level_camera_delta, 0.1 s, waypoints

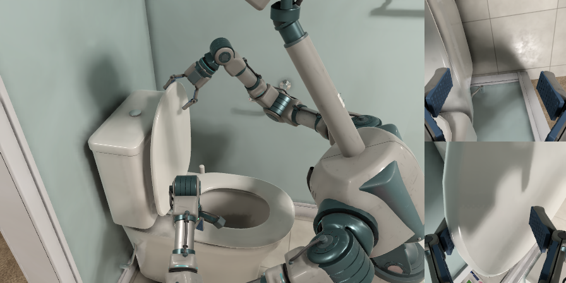R -140 554 1067, -72 69 -4, 66 67 -34, 79. L -87 862 717, 1 100 0, -41 0 -91, 96. Base. Camera 1411, -2 57 82, 100 3 0

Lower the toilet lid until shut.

R577503495489489500485 L500500501500500501500 B500499500
